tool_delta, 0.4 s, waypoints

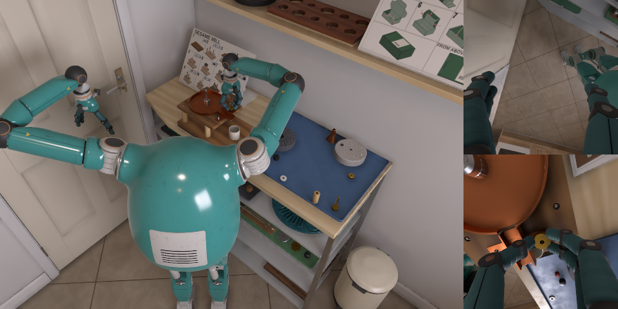R -5 1049 1294, 0 100 1, 86 0 51, 14, tips 0 -16 145, 12 15 145, -12 16 147. L -539 959 1061, 1 100 0, 93 -1 -37, 126, tips 0 75 145, 12 -74 147, -12 -74 147. Base. Camera 1198, 0 73 69, 100 0 0

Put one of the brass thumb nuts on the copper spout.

R501500501500499606486t500527486i500480491m500476489 L500500500
